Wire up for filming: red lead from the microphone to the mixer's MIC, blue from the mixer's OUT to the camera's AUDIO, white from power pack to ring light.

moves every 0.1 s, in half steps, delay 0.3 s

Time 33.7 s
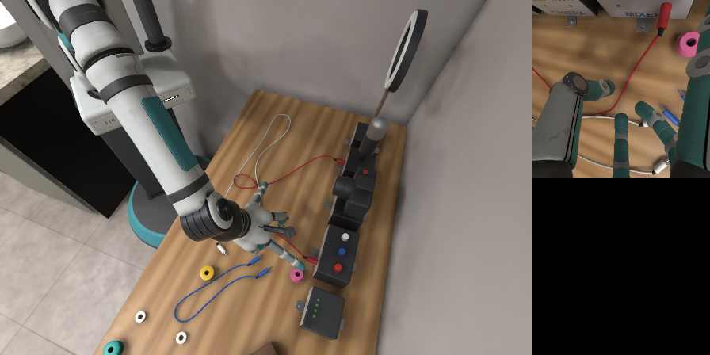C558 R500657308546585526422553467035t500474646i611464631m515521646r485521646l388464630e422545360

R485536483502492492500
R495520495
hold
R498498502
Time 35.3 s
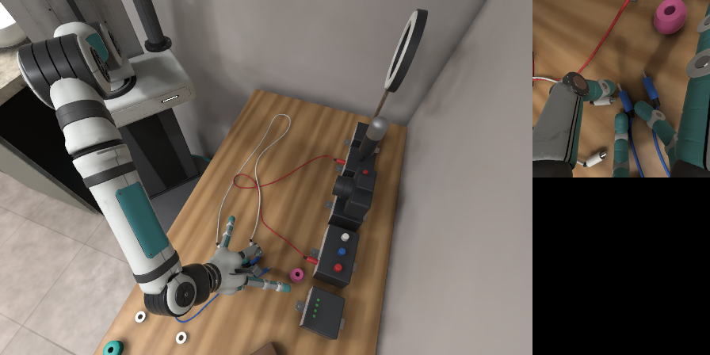C558 R489672296553573543443568454035t500474646i611464631m515520646r485521646l388464630e418566343

Rt500511500m493493501r507492501
R498506502
R500506502t500505498i503499497m496498499r503498499l499499499
R499502504t500505498i501500500m495497498r504497498l501500501
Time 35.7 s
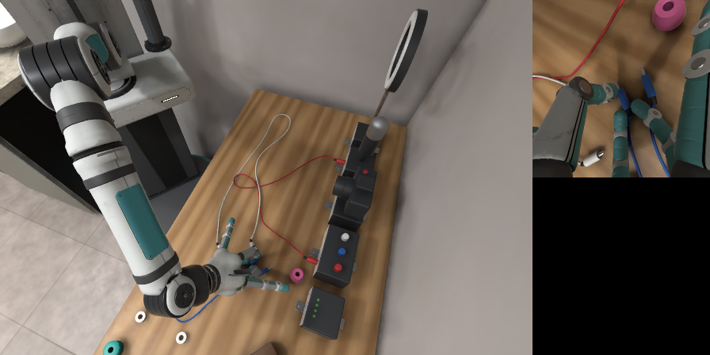C558 R488673296553573543443568453022t500481647i609464633m513514646r488515646l390464632e418567343

R499492504t500505498i499501501m495498498r504498498l503501503
R499482504i498501502r504498498l504502504
R500472502i496501503l504502503
R498468502i496501503r504498498l503501503
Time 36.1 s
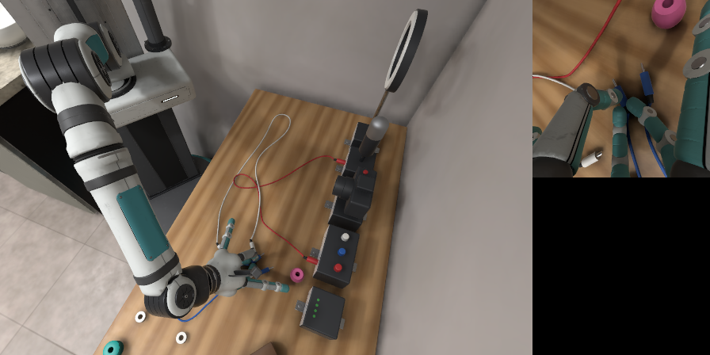C558 R488674296553573543443568453010t500489645i608465633m510509646r490510647l390464632e418567343

R498468500
R498472500i497501502
R498480502i497501502
R498486502i497501502l501500500
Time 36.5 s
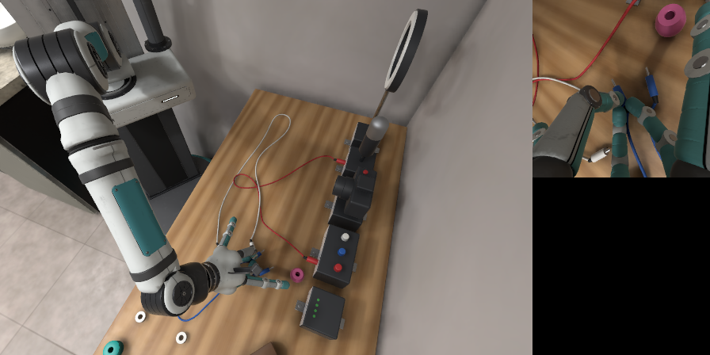C558 R489668296553573543443568454007t500492644i604466637m509508646r490509646l396467637e418564344

Ri497501502l501500501
Ri497501502l502501502
Rl503501502
Ri498501501l501500500
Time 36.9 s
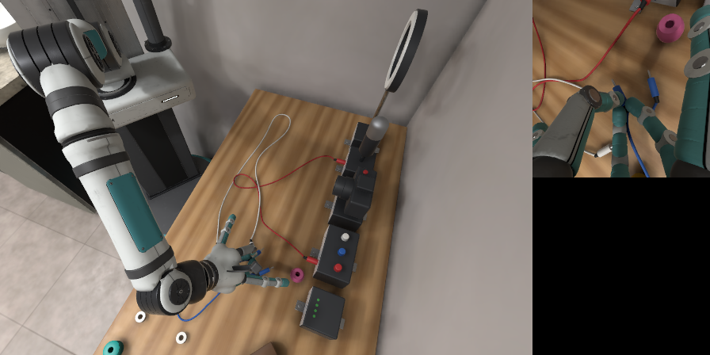C558 R489665296553573543443568454006t500492644i602467638m509508646r490509646l396466637e417562345

Rl499499499
R509488508501506494500l501500501
R525474518501516486500l503501502
R543470528502528480500l501501501
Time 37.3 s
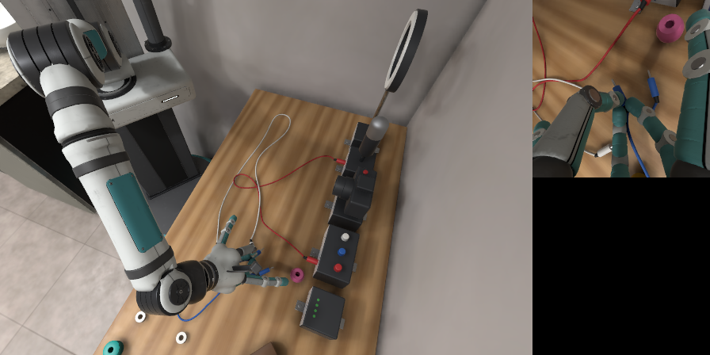C558 R489665296553573543443568454006t500492644i599468640m509508646r490509646l399467639e417562345

R556474535503538476500l499500499
R564482543503546476500l500500499
R566486547504550480500l500500499
R560492554503552488500l502501501
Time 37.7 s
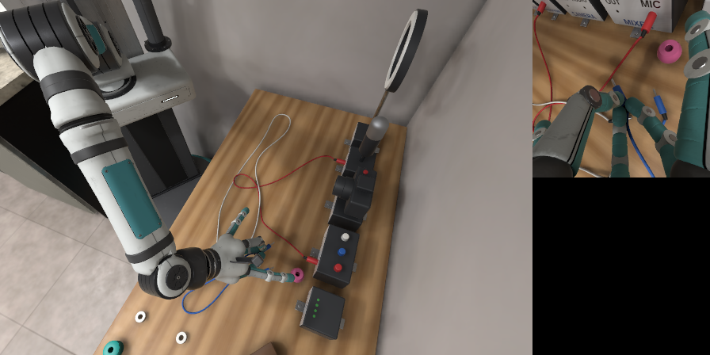C558 R494661299563568537444573461006t500492644i598468640m509508646r490509646l400467640e417556348

R552496560503552497500l503501502
R541500568503548503500
R531502572505546507500
R526506577504542511500
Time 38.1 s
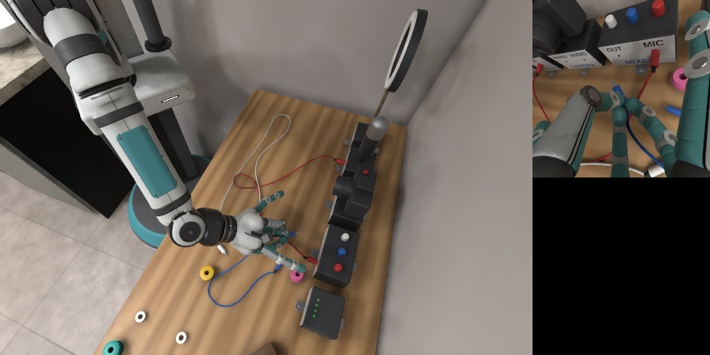C558 R510658310582557509444582486006t500492644i598468640m509508646r491509646l400468639e420546358

R523508583505538515500
R526512579509534516500
R533514573511528515500
R541518546508520510500
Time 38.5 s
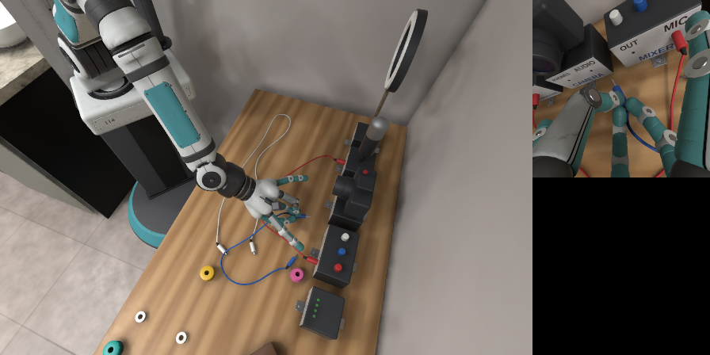C558 R517660325576563484438578507006t500492644i598468640m509508646r491509646l402468641e426537373

R546520512505512505500
R534514495504506501500
hold
R498496500
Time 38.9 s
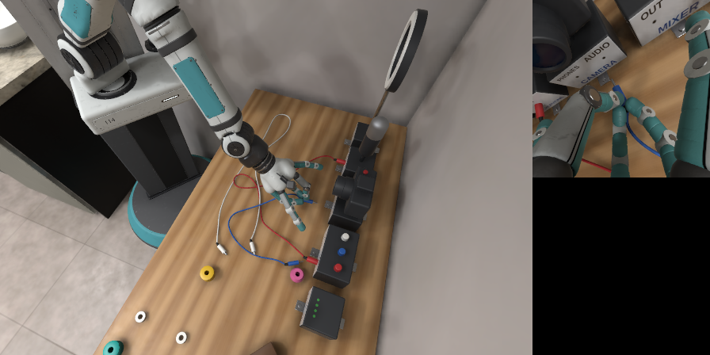C558 R525664337566571475433571524006t500492644i598468640m509508646r491509646l403468641e432536384

hold
R498498500
R500498498
R508498493500502500500
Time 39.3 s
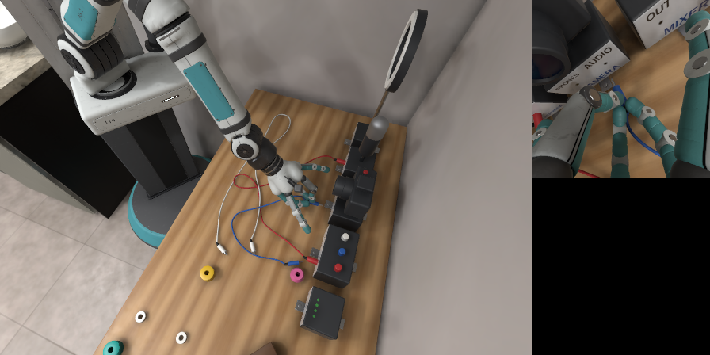C558 R528665337566571475434570526006t500492644i598468640m509508646r491509646l403468641e435538384

R514498491
R518500492500500502500
R518498492
R513496495
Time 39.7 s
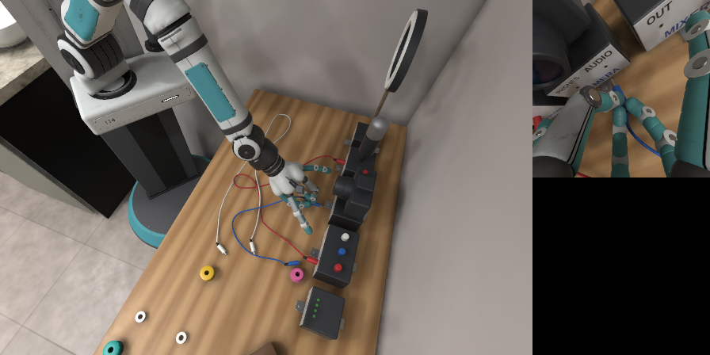C558 R530665335565571475434570526006t500492644i598468640m509508646r491509646l403468641e436539383

R509496496
R507498497498500498500
R506498499499500496500
R506498501496500489500
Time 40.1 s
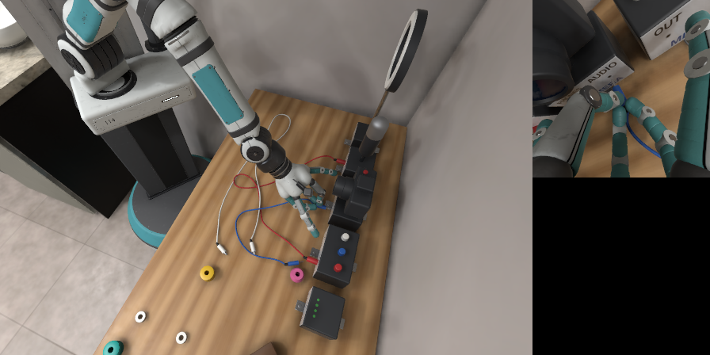C558 R534665334565572475433570526006t500492644i598468640m509508646r491509646l403468641e437541383

R504498501493500486500
R502498500496500489500
R500496500499500496500
hold
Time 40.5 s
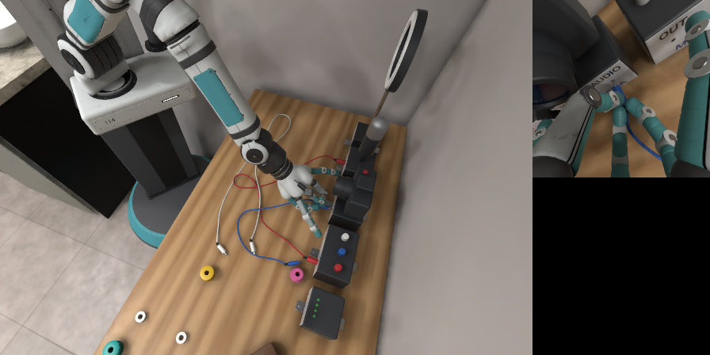C558 R535666334568568473437573524006t500492644i598468640m509508646r491509646l403468641e438542382

hold
hold
R505496497t500501500m496498498r505497498
R509494496499500496500i501500499l499499499
R507494495501500486500i502499499l498499499
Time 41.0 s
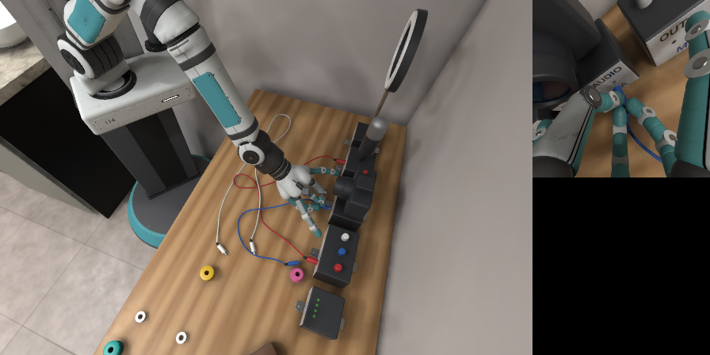C558 R535665334570566472439575524007t500492644i598468640m509509646r491509646l403468641e439542382

R500496498501502476500m495497498
R498498498502502470500l498500499
R500500498503502468500t500501499m494496497r505496497
R505500497502500472500t500502499i498501501r506495497l501501501
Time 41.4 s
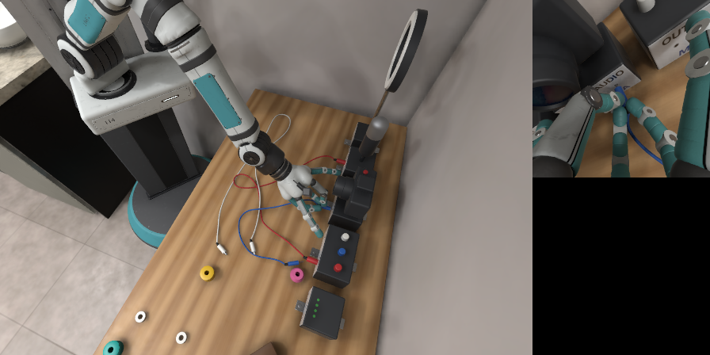C558 R536665333571564472440577524006t500493644i598468640m510509646r491510646l402468640e439543381

R509498496501500478500t500503498i497501502m493495496r506494496l503501502
R513494495499500485500t500503498i496501502m493494495l504501502
R518492492t500503498i495502503m492494495r507493495l504501502
R520490492i495502503l504501502
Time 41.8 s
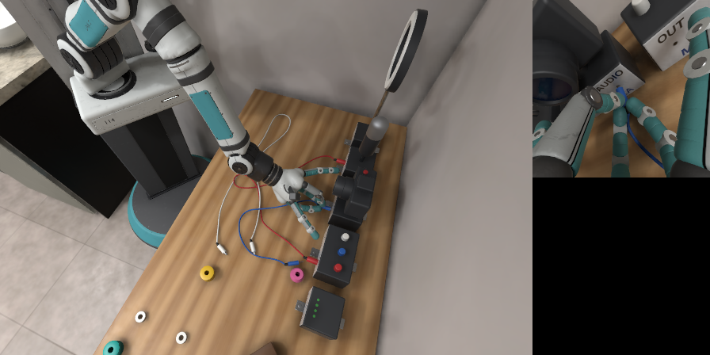C558 R536666333583548473458587526006t500494644i600468640m510509647r491510647l400468640e441547378

R518492494i495502503l505502503
Ri496501502l505502503
R513492495i497501501l505501502
Ri498501501
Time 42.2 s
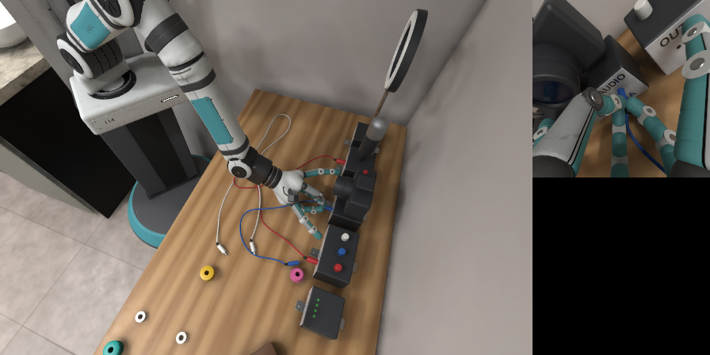C558 R537665333585544473463589526003t500497642i595469643m510508646r490508646l405469642e442549377

Ri498501501r505497497
hold
Rt500501500i499500500m495498498r505498498l499500500
R498496502t500494502i505498497m499503500r501503500l491497495
